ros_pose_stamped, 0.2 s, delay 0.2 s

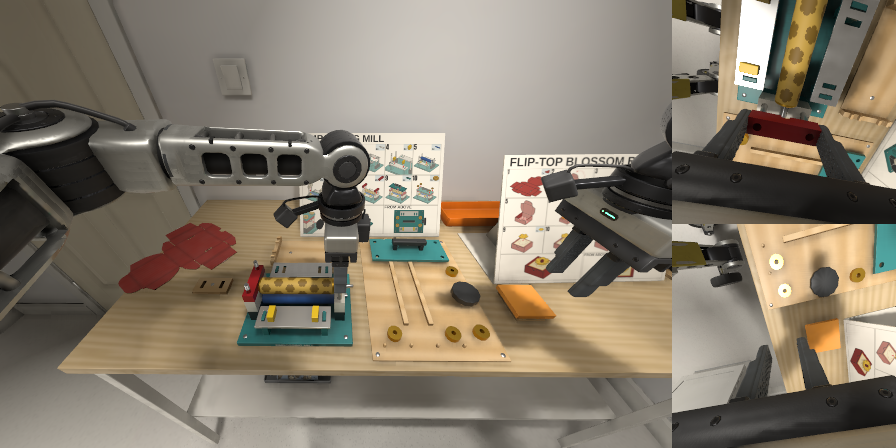R 332 -329 192, 0 0 -100, 100 -1 0, 31. L 409 -8 123, 0 0 -100, 100 -1 0, 75. Base. Head 0 37. Camera 127 0 441, 80 0 -61, 0 -100 0
right_pose: {position: {x: 0.3323, y: -0.3290, z: 0.1916}, orientation: {x: 0.709, y: 0.705, z: 0.002, w: 0.001}}
right_gripper: {position: 0.0306}
left_pose: {position: {x: 0.4094, y: -0.0077, z: 0.1231}, orientation: {x: -0.709, y: -0.705, z: -0.002, w: 0.000}}
left_gripper: {position: 0.0749}
base: {forward: 0.0000, left: 0.0000, turn_left: 0.000}
head: {pan: -0.001, tilt: 0.650}

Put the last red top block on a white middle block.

right_pose: {position: {x: 0.3323, y: -0.3289, z: 0.1916}, orientation: {x: 0.709, y: 0.705, z: 0.002, w: 0.001}}
left_pose: {position: {x: 0.4094, y: -0.0077, z: 0.1191}, orientation: {x: -0.709, y: -0.705, z: -0.001, w: 0.001}}
left_gripper: {position: 0.0649}
head: {pan: -0.004, tilt: 0.651}
